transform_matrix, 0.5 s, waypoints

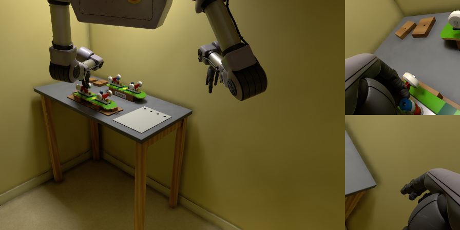R 306 -330 1006, 0 0 -100, 100 0 0, 96, tips 15 -12 123, 26 105 124, 5 106 125, -16 106 122, -40 102 103. L 475 364 876, -1 -1 -100, -82 -57 1, 18, tips 14 -31 124, 22 -64 125, 5 -63 125, -12 -41 58, -27 -38 53. Base. Camera -785 -226 1348, 90 5 -43, 10 -99 8
right matrix: 0.000 1.000 0.000 0.306 1.000 0.000 -0.002 -0.330 -0.002 0.000 -1.000 1.006; gripper: 0.096; thumb: 0.015 -0.012 0.123; index: 0.026 0.105 0.124; middle: 0.005 0.106 0.125; ring: -0.016 0.106 0.122; little: -0.040 0.102 0.103
left matrix: 0.573 -0.819 -0.007 0.475 -0.819 -0.573 -0.009 0.364 0.003 0.011 -1.000 0.876; gripper: 0.018; thumb: 0.014 -0.031 0.124; index: 0.022 -0.064 0.125; middle: 0.005 -0.063 0.125; ring: -0.012 -0.041 0.058; little: -0.027 -0.038 0.053
base: 0.000 0.000 0.000

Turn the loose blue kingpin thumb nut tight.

right matrix: 0.000 1.000 0.000 0.306 1.000 0.000 0.000 -0.329 0.000 0.000 -1.000 1.006
left matrix: 0.951 -0.310 -0.007 0.477 -0.310 -0.951 0.005 0.365 -0.008 -0.002 -1.000 0.877; gripper: 0.021; thumb: 0.015 -0.029 0.124; middle: 0.005 -0.064 0.125; ring: -0.011 -0.040 0.066; little: -0.027 -0.038 0.058
